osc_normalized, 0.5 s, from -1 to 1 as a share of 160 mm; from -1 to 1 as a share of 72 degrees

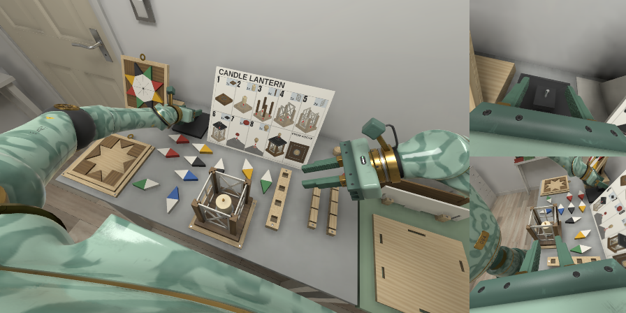R 367 -47 1076, -15 81 -57, 98 18 -1, 29. L 654 441 883, 85 1 -53, 1 -100 0, 70. Base. Head 21 54. Camera 109 27 1447, 55 21 -81, 36 -93 0

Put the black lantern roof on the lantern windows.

[0.000, 0.000, 0.000, 0.000, 0.000, 0.000, 0.47, 0.012, 0.003, -0.075, 0.000, 0.000, 0.000, -0.27, 0.000, 0.000, 0.000, 0.000, 0.000]
